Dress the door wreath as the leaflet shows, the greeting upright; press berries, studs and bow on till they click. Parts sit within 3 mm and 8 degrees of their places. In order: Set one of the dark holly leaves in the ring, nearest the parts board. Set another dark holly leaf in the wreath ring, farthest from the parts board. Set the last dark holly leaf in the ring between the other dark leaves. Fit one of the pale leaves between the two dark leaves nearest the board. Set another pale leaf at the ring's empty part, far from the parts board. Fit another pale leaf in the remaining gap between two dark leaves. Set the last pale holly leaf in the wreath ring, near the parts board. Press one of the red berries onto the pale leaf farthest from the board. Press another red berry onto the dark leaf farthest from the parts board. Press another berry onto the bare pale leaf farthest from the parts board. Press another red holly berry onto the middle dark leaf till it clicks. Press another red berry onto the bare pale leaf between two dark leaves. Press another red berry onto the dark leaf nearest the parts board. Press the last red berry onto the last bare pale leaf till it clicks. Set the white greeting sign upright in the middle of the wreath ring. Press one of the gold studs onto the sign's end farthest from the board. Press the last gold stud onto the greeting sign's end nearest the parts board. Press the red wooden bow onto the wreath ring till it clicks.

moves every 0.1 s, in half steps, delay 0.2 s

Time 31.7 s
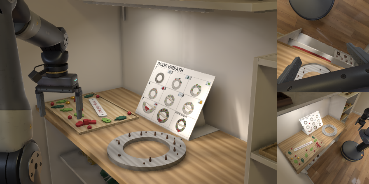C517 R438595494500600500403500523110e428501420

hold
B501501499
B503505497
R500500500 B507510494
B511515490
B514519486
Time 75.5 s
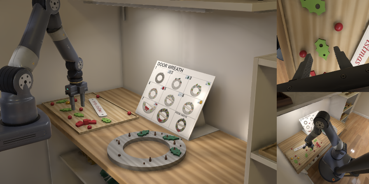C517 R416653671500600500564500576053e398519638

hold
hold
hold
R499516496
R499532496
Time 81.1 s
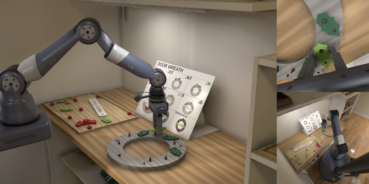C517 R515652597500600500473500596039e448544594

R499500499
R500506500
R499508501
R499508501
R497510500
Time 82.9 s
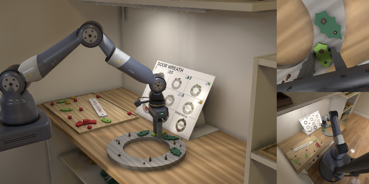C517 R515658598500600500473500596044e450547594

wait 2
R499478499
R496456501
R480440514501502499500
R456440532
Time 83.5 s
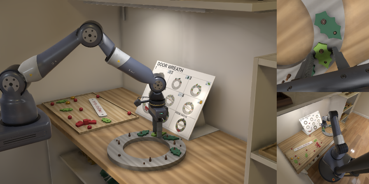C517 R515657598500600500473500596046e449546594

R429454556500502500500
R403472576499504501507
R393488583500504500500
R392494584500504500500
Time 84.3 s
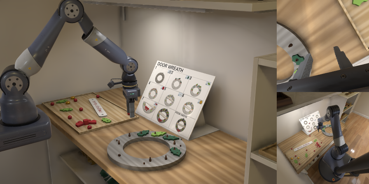C517 R483644623500600500478500598053e428524607

R392498584501506501500
R392498584501506501500
R392500584501504501500
R393500586501504501500
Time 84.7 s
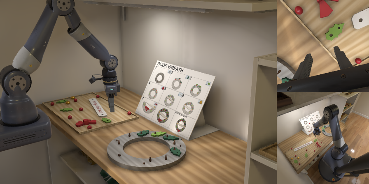C517 R459644642501600500483501598053e416518617

R392500584501506501500
R392498584501506501500
R393498586501504501500
R393500586501504501500
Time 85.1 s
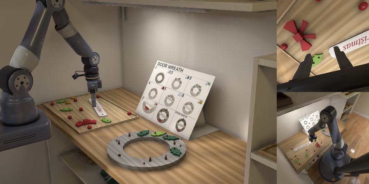C517 R436644660500600500486501599053e404515627

R403504579501504501500
R413508569
R426514559501502501500
R440518548
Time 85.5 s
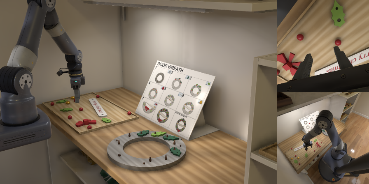C517 R413644678500600500490500599053e393516636

R457522537
R472524522
R486522511
R494516503
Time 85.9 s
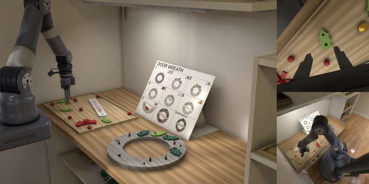C517 R399649689500600500491500600053e386521646

R500510500500502500500
R499506499
hold
R500500497
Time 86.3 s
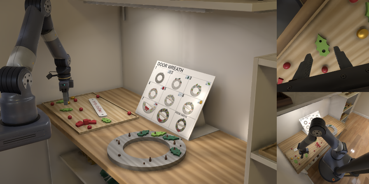C517 R398652691500600500491500600053e386523648

hold
R501500499
R501502499
R501516496500498500500
R501530496
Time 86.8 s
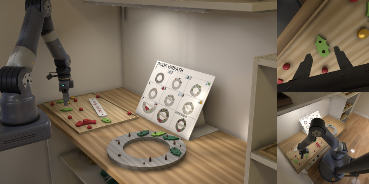C517 R398653691500600500491500600053e386523648

R501536496
R501534496
R501524496
R500514497
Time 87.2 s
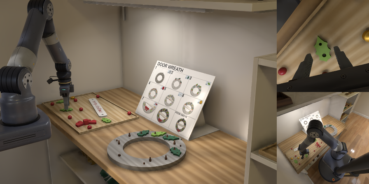C517 R398659690500600500491500600053e387527651

hold
hold
R501500499500500500483
hold
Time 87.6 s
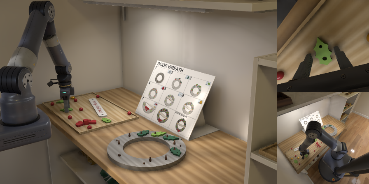C517 R398662690500600500491500600053e388529654

hold
R499498499
hold
hold
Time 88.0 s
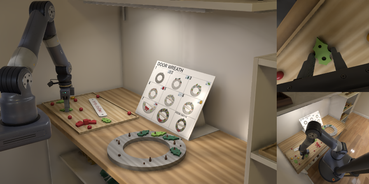C517 R398662690500600500491500600039e388529654

R500498497500500500495
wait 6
R503500497
hold
hold
hold
R500480497
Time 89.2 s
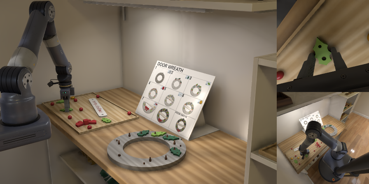C517 R398662690500600499491501600039e388529654

R501456496501498501500
R509436486503496500500
R521426468500496500500
R543434438500494500500
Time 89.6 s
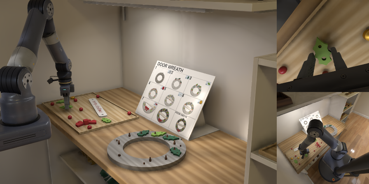C517 R399656689500600500490500599039e388526651

R563452410500490500500
R571474396499488499500
R576490392499488499500
R577498390499488499500
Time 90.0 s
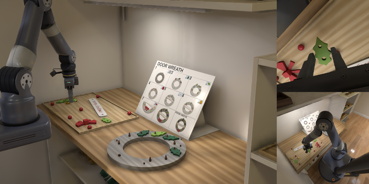C517 R411644671500600501483499598039e392514632

R577500387499488499500
R577500390499486499500
R577500390499484499500
R578500389499484499500
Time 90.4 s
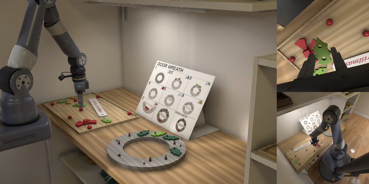C517 R427644648500600501473499596039e400511620

R577500387497484500500
R577500387497484500500
R578500389499484499500
R577502390499484499500
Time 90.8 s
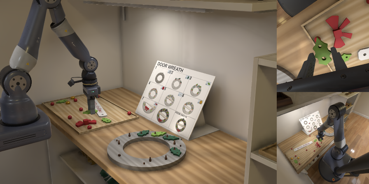C517 R442643627500600500463500593039e406511611

R577502387499484499500
R577502390499484499500
R578500389499484499500
R578500389499484499500
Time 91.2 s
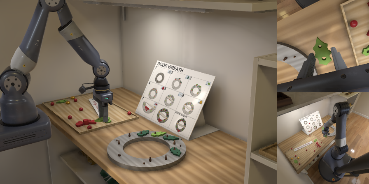C517 R460643601500600501451499587039e417513595

R578502389500486500500
R578502389499486501500
R577502390497486500500
R576502389499488499500
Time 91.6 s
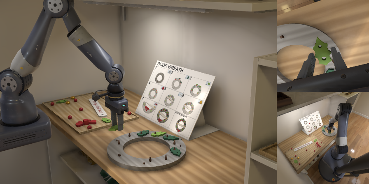C517 R475643580500600501443499582039e423518586

R574504390499490499500
R568506401499490499500
R563510413499492499500
R553516425499494499500
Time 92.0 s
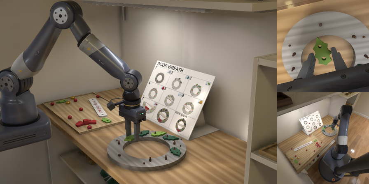C517 R493644554500600500435499576039e434529571

R541520439499496499490
R529522458
R519524473
R509522486
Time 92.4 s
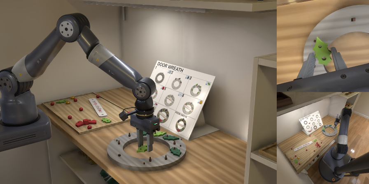C517 R502647541500600500433500574039e439537565

R503516494
R500510500
R499506501
R499504501
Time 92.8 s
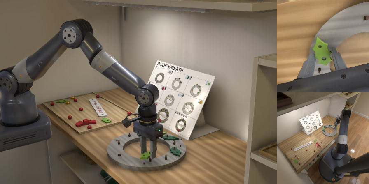C517 R504652538500600500433500574039e442542562

hold
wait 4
R497498503
hold
hold
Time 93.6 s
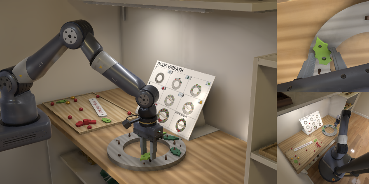C517 R504653538500600500433500574039e442543562

R499498501
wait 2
R499504501
R497508503
R497508503500502500500
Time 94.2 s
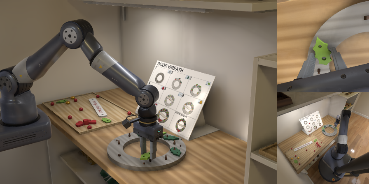C517 R504653538500600500433500574039e442543562

R497508500
R497508500
R499508501
R499508501
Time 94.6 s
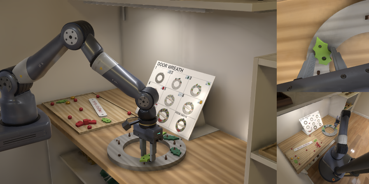C517 R503655539500600500433500575039e443544562

R500508500
R499508499
R497508500
hold
